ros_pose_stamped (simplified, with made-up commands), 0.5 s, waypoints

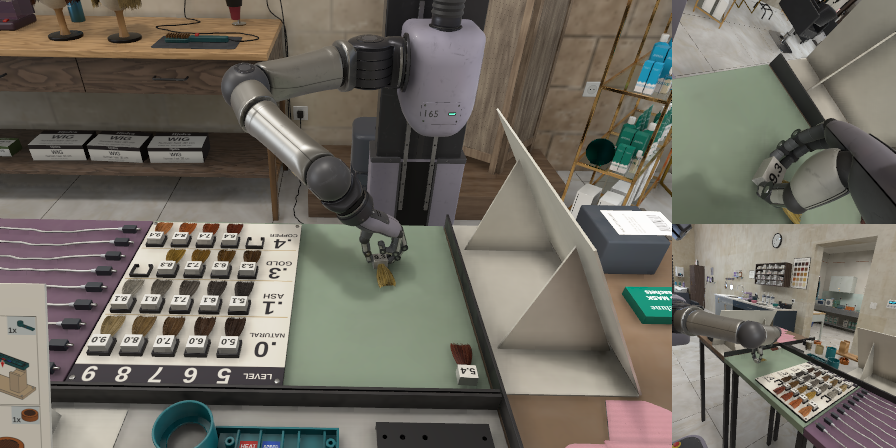R 427 -142 879, 0 0 -100, -14 99 0, 22, tips 12 21 105, 20 55 106, 5 56 105, -8 34 55. Base. Camera 1108 -225 1433, -82 0 -58, -1 100 1
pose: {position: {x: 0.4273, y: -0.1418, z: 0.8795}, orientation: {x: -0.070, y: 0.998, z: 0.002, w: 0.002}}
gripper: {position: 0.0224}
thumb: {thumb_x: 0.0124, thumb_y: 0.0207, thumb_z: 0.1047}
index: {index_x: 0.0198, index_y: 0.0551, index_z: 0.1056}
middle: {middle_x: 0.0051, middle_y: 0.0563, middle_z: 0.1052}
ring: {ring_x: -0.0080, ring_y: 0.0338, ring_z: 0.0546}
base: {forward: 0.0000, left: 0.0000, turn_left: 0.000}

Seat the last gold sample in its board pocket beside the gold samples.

pose: {position: {x: 0.4285, y: -0.1424, z: 0.9081}, orientation: {x: -0.061, y: 0.998, z: 0.002, w: 0.001}}
gripper: {position: 0.0074}
thumb: {thumb_x: 0.0136, thumb_y: 0.0289, thumb_z: 0.1032}
index: {index_x: 0.0192, index_y: 0.0509, index_z: 0.1045}
middle: {middle_x: 0.0047, middle_y: 0.0547, middle_z: 0.1046}
ring: {ring_x: -0.0080, ring_y: 0.0338, ring_z: 0.0514}
base: {forward: 0.0001, left: -0.0001, turn_left: 0.000}
